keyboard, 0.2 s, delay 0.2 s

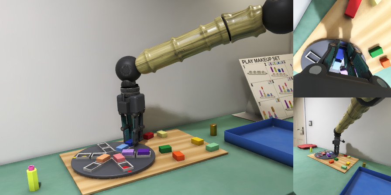R -62 322 926, 1 100 -1, 84 -1 -54, 23. Camera 371, -1 20 98, 100 5 0

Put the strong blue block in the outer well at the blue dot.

> z15
